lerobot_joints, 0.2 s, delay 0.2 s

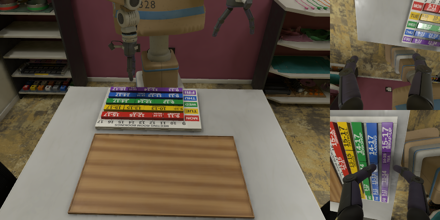R joints 106 11 -112 135 -72 -9 42, 274 -154 100, 13 -2 -99, -97 19 -13, 40, tips 0 -29 146, 0 28 146. L joints 140 32 -115 117 -75 37 -99, 339 242 291, 0 0 -100, 0 -100 0, 126, tips 0 75 146, 0 -74 147. Torso joints 462. Base. Camera 1218 -166 661, -77 13 -63, 16 99 0
{"right_j1.pos": 105.6, "right_j2.pos": 11.5, "right_j3.pos": -111.9, "right_j4.pos": 134.9, "right_j5.pos": -71.8, "right_j6.pos": -9.3, "right_j7.pos": 41.8, "right_grip.pos": 32, "right_thumb_x.pos": 0.0, "right_thumb_y.pos": -28.8, "right_thumb_z.pos": 145.8, "right_index_x.pos": 0.0, "right_index_y.pos": 27.5, "right_index_z.pos": 146.4, "left_j1.pos": 139.9, "left_j2.pos": 32.3, "left_j3.pos": -114.9, "left_j4.pos": 116.9, "left_j5.pos": -74.5, "left_j6.pos": 36.6, "left_j7.pos": -99.3, "left_grip.pos": 100, "left_thumb_x.pos": 0.0, "left_thumb_y.pos": 74.6, "left_thumb_z.pos": 146.0, "left_index_x.pos": 0.0, "left_index_y.pos": -74.1, "left_index_z.pos": 146.5, "t1.pos": 461.8, "forward.pos": 0.0, "left.pos": 0.0, "turn_left.pos": 0.0}

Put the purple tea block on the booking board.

{"right_j1.pos": 114.3, "right_j2.pos": 16.4, "right_j3.pos": -104.7, "right_j4.pos": 131.9, "right_j5.pos": -69.7, "right_j6.pos": 10.3, "right_j7.pos": 35.7, "right_grip.pos": 100, "right_thumb_x.pos": 0.0, "right_thumb_y.pos": -73.4, "right_thumb_z.pos": 146.3, "right_index_x.pos": 0.0, "right_index_y.pos": 74.3, "right_index_z.pos": 146.0, "left_j1.pos": 139.9, "left_j2.pos": 32.3, "left_j3.pos": -114.9, "left_j4.pos": 116.9, "left_j5.pos": -74.5, "left_j6.pos": 36.6, "left_j7.pos": -99.3, "left_grip.pos": 100, "left_thumb_x.pos": 0.0, "left_thumb_y.pos": 74.6, "left_thumb_z.pos": 146.0, "left_index_x.pos": 0.0, "left_index_y.pos": -74.1, "left_index_z.pos": 146.5, "t1.pos": 462.1, "forward.pos": 0.0, "left.pos": 0.0, "turn_left.pos": 0.0}
